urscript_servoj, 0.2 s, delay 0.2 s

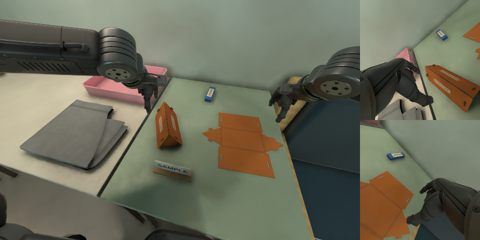R joints 122 64 -112 119 75 -70 60, 504 -247 127, -2 1 -100, 100 -3 -2, 44, tips 13 1 105, 13 78 106, 5 37 62, -8 34 56, -18 33 50. L joints 132 48 -116 125 81 -70 77, 469 144 149, -3 0 -100, -100 2 3, 43, tips 13 -2 104, 13 -78 106, 5 -36 62, -8 -34 55, -18 -33 50. Torso joints 543. Base. Camera 133 10 434, 68 9 -72, 13 -99 0
servoj([2.1361, 1.1145, -1.9514, 2.0852, 1.3176, -1.2194, 1.0474]) # right
rq_move(116) # right
set_thumb([0.013, 0.001, 0.105]) # right
set_index([0.013, 0.078, 0.106]) # right
set_middle([0.005, 0.037, 0.062]) # right
set_ring([-0.008, 0.034, 0.056]) # right
set_little([-0.018, 0.033, 0.050]) # right
servoj([2.3019, 0.8292, -2.0252, 2.1855, 1.4182, -1.2164, 1.3460]) # left
rq_move(119) # left
set_thumb([0.013, -0.002, 0.104]) # left
set_index([0.013, -0.078, 0.106]) # left
set_middle([0.005, -0.036, 0.062]) # left
set_ring([-0.008, -0.034, 0.055]) # left
set_little([-0.018, -0.033, 0.050]) # left
set_torso([0.543])
set_base([0.000, 0.000, 0.0000])

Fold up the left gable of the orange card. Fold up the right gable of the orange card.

servoj([2.1381, 1.4296, -2.0100, 2.2301, 1.2512, -1.2216, 0.8967]) # right
rq_move(194) # right
set_thumb([0.013, 0.012, 0.100]) # right
set_index([0.014, 0.066, 0.100]) # right
set_middle([0.005, 0.037, 0.061]) # right
set_ring([-0.008, 0.034, 0.054]) # right
set_little([-0.018, 0.033, 0.049]) # right
servoj([2.1792, 0.4438, -1.9831, 2.1017, 1.3598, -1.1946, 1.6605]) # left
rq_move(122) # left
set_thumb([0.013, -0.002, 0.099]) # left
set_index([0.013, -0.076, 0.099]) # left
set_middle([0.005, -0.037, 0.063]) # left
set_ring([-0.009, -0.034, 0.056]) # left
set_little([-0.018, -0.033, 0.051]) # left
set_base([0.000, 0.000, 0.0002])
